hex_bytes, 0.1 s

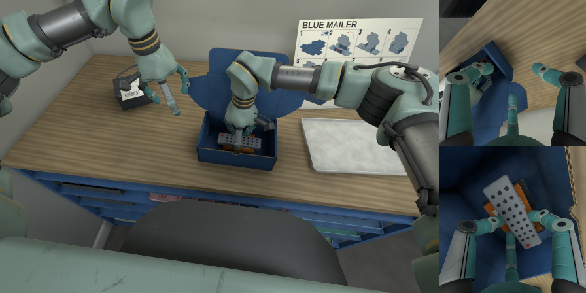R 62 519 400, 0 100 0, -94 0 -35, 38, tips 0 -24 144, 34 18 147, -18 6 143. L -128 373 412, 15 99 3, -98 14 17, 74, tips 0 46 146, 39 -23 146, -39 -22 146. Base. Head 7 55. Camera 1430, 0 82 57, 100 0 0

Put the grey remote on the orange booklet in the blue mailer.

800800800800800800D5C8008008008008008008008008008008008008008008007A0800800800800800800800800800800800800800800
